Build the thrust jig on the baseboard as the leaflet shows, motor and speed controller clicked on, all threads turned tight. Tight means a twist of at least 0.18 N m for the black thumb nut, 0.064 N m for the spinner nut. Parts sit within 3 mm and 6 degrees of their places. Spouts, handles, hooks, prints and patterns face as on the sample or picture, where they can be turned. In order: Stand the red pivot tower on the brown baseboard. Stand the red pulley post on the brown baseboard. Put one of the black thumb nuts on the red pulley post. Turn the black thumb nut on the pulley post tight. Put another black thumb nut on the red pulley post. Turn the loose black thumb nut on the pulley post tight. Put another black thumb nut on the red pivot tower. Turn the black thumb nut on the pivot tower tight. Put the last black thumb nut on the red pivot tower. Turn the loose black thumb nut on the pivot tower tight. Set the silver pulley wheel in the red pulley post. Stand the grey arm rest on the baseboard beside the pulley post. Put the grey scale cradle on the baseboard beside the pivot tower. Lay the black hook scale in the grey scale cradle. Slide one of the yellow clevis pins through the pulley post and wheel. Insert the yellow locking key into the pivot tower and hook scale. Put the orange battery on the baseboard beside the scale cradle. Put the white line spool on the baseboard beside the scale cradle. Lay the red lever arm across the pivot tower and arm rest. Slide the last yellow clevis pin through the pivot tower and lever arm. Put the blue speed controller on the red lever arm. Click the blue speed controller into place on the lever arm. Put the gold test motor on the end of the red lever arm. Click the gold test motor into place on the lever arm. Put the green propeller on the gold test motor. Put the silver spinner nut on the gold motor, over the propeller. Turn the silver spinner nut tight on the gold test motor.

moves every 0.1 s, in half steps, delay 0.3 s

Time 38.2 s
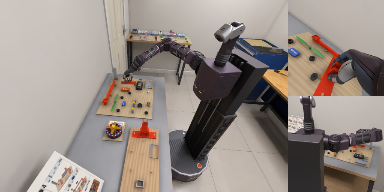C542 R475662474499598481400499499021t512518605i520551605m505552605r492536547l482535542e551600521

R555504391498496500500e459496459
R550498403
R538492422
R524492449
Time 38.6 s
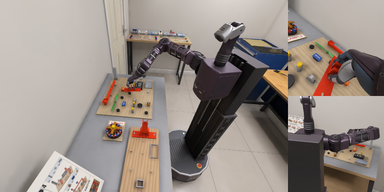C542 R484663452500598480400499496021t512518605i520551605m505552605r492536547l482535542e545599515

R512494474
Rt502512498i498494499m500495498
R502500500500498500500
Ri499494498
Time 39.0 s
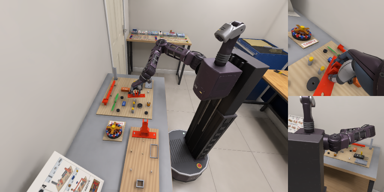C542 R492663437500598480400499494021t512518605i520551605m505552605r492536547l482535542e538599508

hold
hold
hold
hold
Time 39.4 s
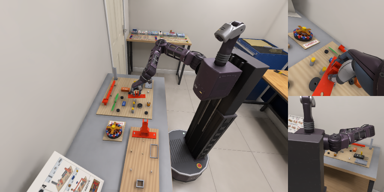C542 R492663436500598479400499494022t513518605i520552606m505552605r492536547l482535542e538599507

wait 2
B500503498
B502511494
B503523488
B505535482
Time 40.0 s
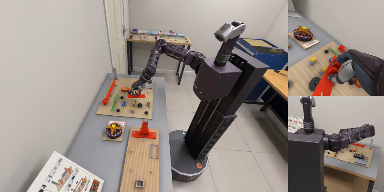C542 R492663436500598480400499494022t513518605i520552605m505552605r492536547l482535542e538599507

B507546476
B509554472
B510561468
R500500498 B510564466
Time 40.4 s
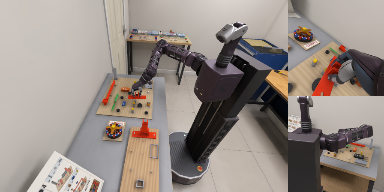C542 R493663432500598479400499497022t513518605i520552605m505552605r492536547l482535542e541599501

B511567464
Rt500512497 B511566465
B510563467
B509557470
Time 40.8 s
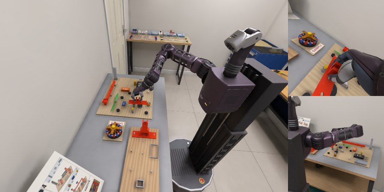C542 R495663418498598480400499506022t513518605i520552605m505552605r492536547l482535542e549599483

B508549473
B506540478
B504529484
B503517491
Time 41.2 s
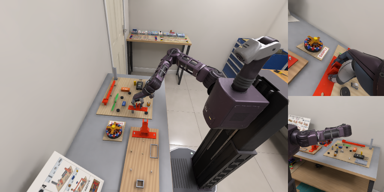C542 R496663403496598480401499515022t513518604i520552605m505552605r492536547l482535542e556599464

hold
hold
hold
hold
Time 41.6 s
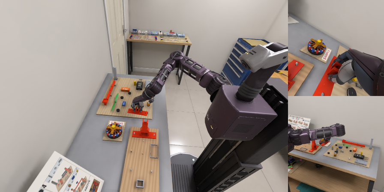C542 R495663397495598480402499521022t512518604i520552605m505552605r492536547l482535542e558599454

hold
hold
hold
hold
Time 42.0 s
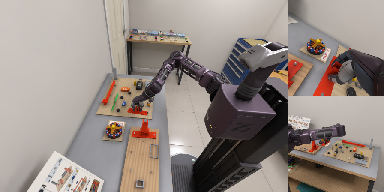C542 R495663398495598480402499521022t512518604i520552605m505552605r492536547l482535542e558599454

R485498475
R468496446
R452494415500498500500
R450494399498498500500e425496424
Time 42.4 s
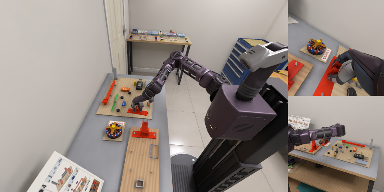C542 R495663397495598480402499520022t512518604i520552605m505552605r492536547l482535542e558599454

R459494387e424496412
R474494381500498500500e431498408
R490496379t502514497i498493498m500493497e443500411
R503496380500496502500t502513497m500494497e450502409
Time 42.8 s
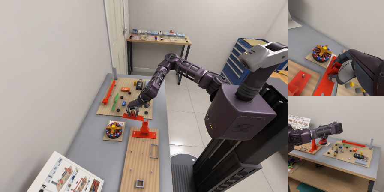C542 R487662383495598480402499520022t512518604i520552605m505552605r492536547l482535542e546598443

R515500379t501512498e456506408
R526504382500496500500t501513498e464504408
R537510385500496500500t501512498i500494498m500495498
R546512387502494500500t501514497i500494498
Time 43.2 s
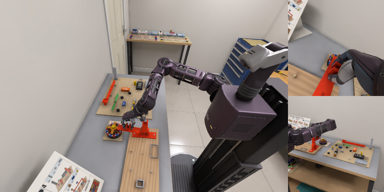C542 R484662360496598480402500518021t513518604i519552605m505552605r492536547l482535542e534598425

R553516390500492500500t500513497
R556522395500492500500e487512408
R561532400500492500500e493512407
R558536409499492502500t501512498e496530419
